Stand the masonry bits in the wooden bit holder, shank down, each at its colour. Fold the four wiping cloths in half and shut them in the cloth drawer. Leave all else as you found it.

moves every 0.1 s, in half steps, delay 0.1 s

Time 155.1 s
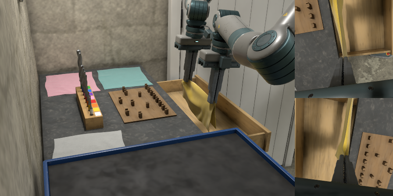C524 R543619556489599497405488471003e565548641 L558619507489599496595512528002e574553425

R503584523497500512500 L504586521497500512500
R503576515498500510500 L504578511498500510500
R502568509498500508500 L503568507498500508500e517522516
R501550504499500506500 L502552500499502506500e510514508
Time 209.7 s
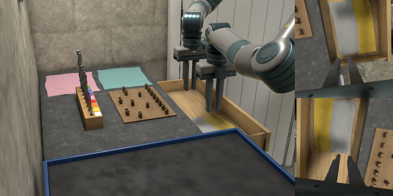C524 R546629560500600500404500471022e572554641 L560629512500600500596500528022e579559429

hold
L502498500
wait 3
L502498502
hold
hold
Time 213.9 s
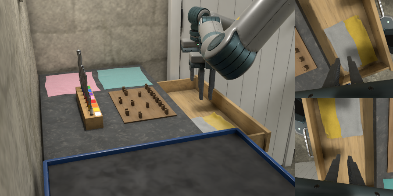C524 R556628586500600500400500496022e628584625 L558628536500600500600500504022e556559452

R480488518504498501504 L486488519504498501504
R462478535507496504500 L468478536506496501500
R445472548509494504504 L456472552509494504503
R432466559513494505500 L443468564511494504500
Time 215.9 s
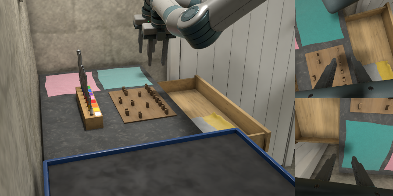C524 R502609631493596526402498480048e587557640 L512609582494597524598501520046e541548485

R418476566507494504504 L425476564510492502500
R418474566507494504500 L425476564510492502500
R418476566508494502500 L425476564510494502504
R416476566508492502500 L423476563509494504500
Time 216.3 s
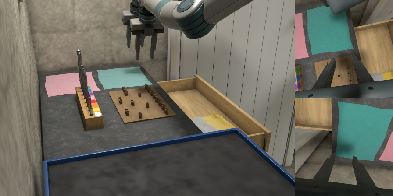C524 R489605641492595529403499477052e578548640 L500605593492596528597501524051e539543496

R419478564508492502503 L425478562508494502500
R426480558508494502500 L431480557508494502500
R439482548 L443484547
R456484536506496501500 L458488534505496503500
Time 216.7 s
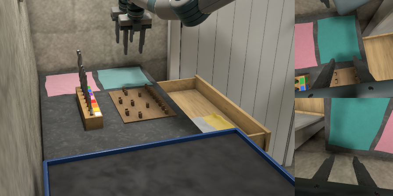C524 R475603652491594532404500473055e567537636 L487602603491594532596500527055e538536508

R471486522 L471490522
R485490511
L495494505
R500496500
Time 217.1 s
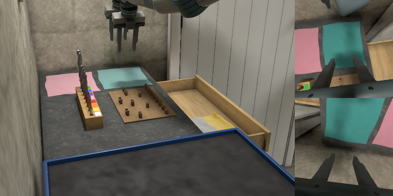C524 R469601657490594534404501472055e561529632 L481601608490594534596500528055e538532516

hold
hold
hold
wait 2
R507494495 L503496495
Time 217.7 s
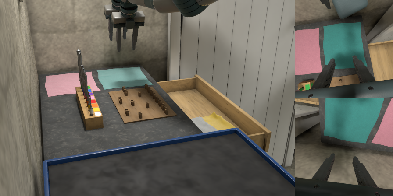C524 R468601658490593534404500471055e561529632 L481601609490593534596500528055e538532516

hold
hold
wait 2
R505500497 L503500497
R505510497e494508491 L503510497e498504508
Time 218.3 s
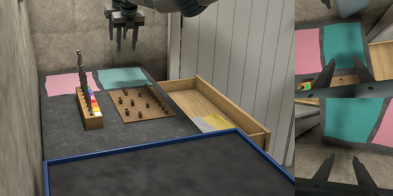C524 R469601657490593534404500471055e561529632 L481601608490593534596500528055e538532516

R505524497e494524491 L503526497e498520508
R505542497e492540488 L503544497e498538508
R502558498e491548486 L501558496e502550511
R502566498e491552486 L501564496e504556511
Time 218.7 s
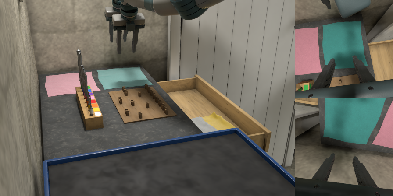C524 R469604657490593534404500471055e561533632 L481604608490593534596500528055e538535516

R503566497e491552486 L503566497e504558511
R503558497e492552490 L503560497e504556511
R505556497e492552490 L502558498e504556511
R505556497e492552490 L502558498e502556511
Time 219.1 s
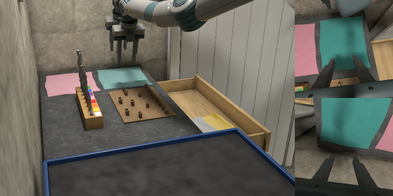C524 R469615657490593534404500471055e561542631 L481615608490593534596500528055e538545516

R504556499e492552490 L502558498e502556509
R502558498e492552490 L503558497e502558509
R503558497e492554490 L503558497e502558509
R503552497e493554492 L503554497e501556506
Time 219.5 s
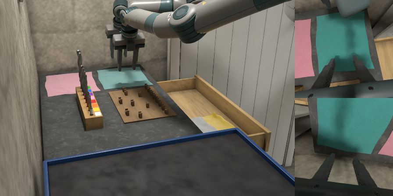C524 R469625658490593534404500471055e561552631 L481625609490593534596500528055e538554516

R505542497e495552497 L503542497e499552504
R504524499 L503526497
L503510497
R505500497
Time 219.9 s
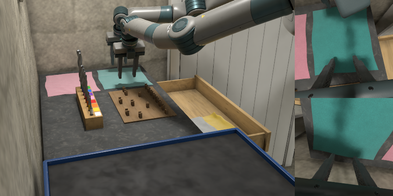C524 R469633657490593534404500471055e561561632 L481633608490593534596500528055e538563516

hold
hold
hold
R501500494 L501502496
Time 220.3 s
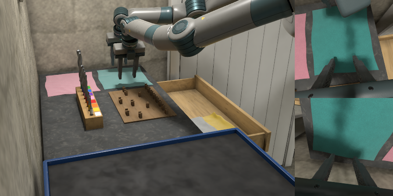C524 R469633657490593534404500471055e561562632 L481633608490593534596500528055e538564516

R501502488 L502506492
R499508484 L502512490
R500516480 L500520490
R501522484 L502522492
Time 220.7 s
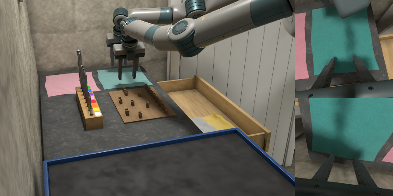C524 R468634656490593534404500471055e561562631 L481634608490593534596500528055e538564515

R501524486 L501522494
R504518493 L503516497
R503512495500500502500 L503512497
hold
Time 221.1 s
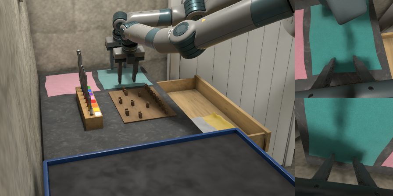C524 R468638655490593534404500472055e560562628 L481638607490593534596500528055e539566516

R505502497
hold
hold
hold
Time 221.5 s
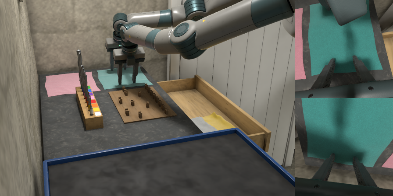C524 R468639654489593534404500471055e560562628 L481639607490593534596500528055e539566516

R504498499 L502500498
R506502499 L502504498502498498500
R506504499500500498500
L503504497
hold
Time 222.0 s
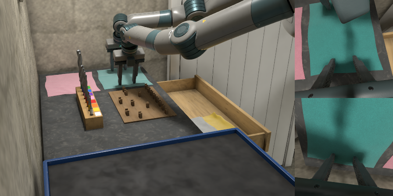C524 R468640655490593534404500472055e560562628 L481640607490593535596499529055e539566516

R505500497
R504500499 L500502498
R504502499
L502504498
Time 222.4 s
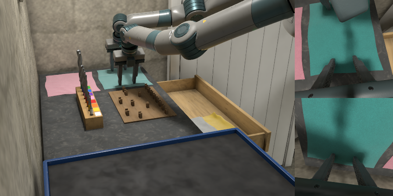C524 R468640655490593534404500471055e559561627 L481640607490593535596499529054e539567516

R504504499
hold
L502504500
hold
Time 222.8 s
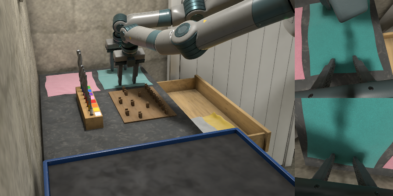C524 R468640655490593534404500471055e558561626 L481640607490593535596500529054e540566516

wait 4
L500506500500500500500
R504506501
R504506501500500500492 L500506500500500500493
hold
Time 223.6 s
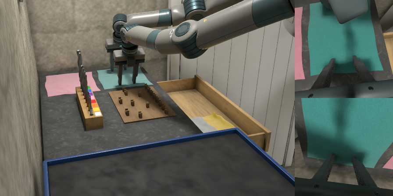C524 R468640655490593534404500471055e558561626 L481640607489593534596500529054e540566517

R504504499 L502504498
L502506498
R506506501500500500493 L502506498500502500492
hold
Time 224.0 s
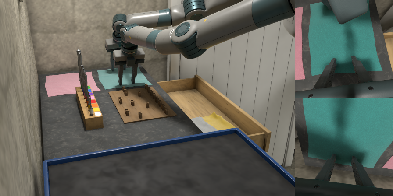C524 R468640655490593534404500471041e558560626 L480640607489593535596500529041e540566517

R506506501500500500492 L504506499500500500493
hold
R506504499500500500492 L504506499500500500492
hold
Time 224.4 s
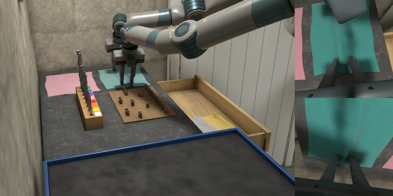C524 R468640655490593534404500471027e558560626 L480640607489593535596500529027e540566517

R508506500500500500492 L502508498500500498492
hold
R508506502500500500492 L502506498500500498492
hold
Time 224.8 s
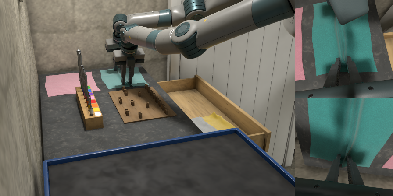C524 R468640655489593534404500471013e559561626 L480640607489593535596500529014e540566517

R506506501500500500494 L504508499500500500493
R506506501500500500494 L504508499500500500493
R506506499
hold
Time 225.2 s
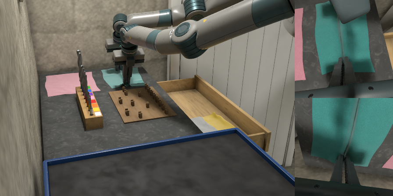C524 R468640655489593534404500471008e559561626 L480640607489593535596501529005e540566517

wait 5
R506508499
hold
hold
R506506499
hold
hold
hold
hold
R506508499
hold
hold
R506506499
hold
hold
hold
hold
R506508499
hold
hold
R506506499
hold
hold
hold
R506508499
hold
hold
R506506499
hold
hold
hold
hold
R506508499
hold
hold
R506506499
hold
hold
hold
R506508499
hold
hold
R506506499
hold
hold
hold
R506502499 L504506499
R506498499 L504502499
R506496499 L504498499
R508492500 L504494499
hold
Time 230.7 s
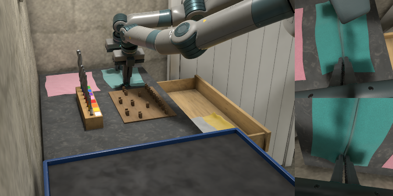C524 R467640655489593534404500471006e559562627 L480640608489593535596500529005e540566517

L505494497
R505494497500500500495
hold
hold
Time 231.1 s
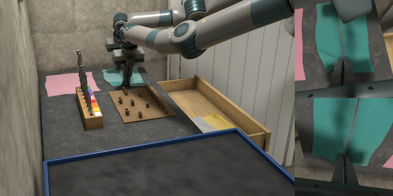C524 R468639655489593534404500471002e560562628 L480639608489593535596500529005e539566517

hold
hold
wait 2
R504494499 L503496497
R504486499e490478488 L503486497e502484511
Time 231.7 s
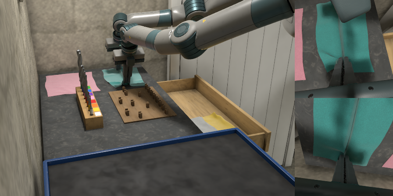C524 R468639655490593534404500471002e560562628 L480639608489593535596500529005e539566517

R506470499e490464488 L503472497e502470511
R507452497e490444488 L502452498e502450511
R507436497e492434490 L505438497e500438510
R507424497e493428494 L505424497e498430508
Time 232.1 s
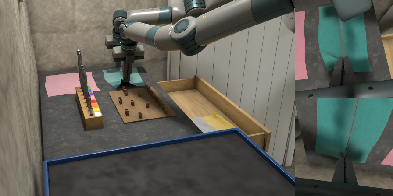C524 R468635655490593534404500471002e560559628 L480635608489593535596500529005e539563516

R505424497e493428494 L503424497e498430508
R505426497e491428492 L503426497e498432508
R504430499e490428490 L503432497e500432510
R504432499e490428490 L503434497e500432510
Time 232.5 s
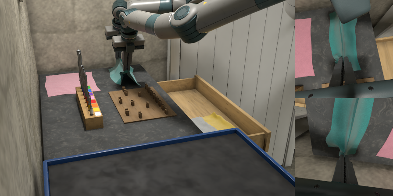C524 R468623655490593534404500471002e560549629 L480624608489593535596500529005e539553516

R505434497e490428490 L503436497e502432511
R505436497e490428488 L503436497e502434511
R505438497e488428487 L503440497e501434513
R504446499e487428483 L505448497e505438515
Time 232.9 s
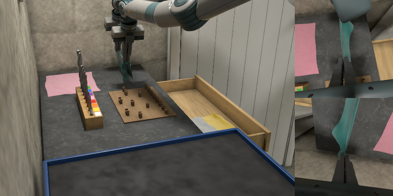C524 R468613655490593534404500471002e560539629 L480614608489593535596500529005e539543516

R505460497e487442483 L505462497e503452515
L503478497
R507490497
hold
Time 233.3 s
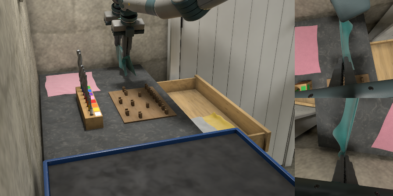C524 R468608655490593534404500471002e560531628 L481608608490593535596500529005e539535516

hold
hold
hold
hold
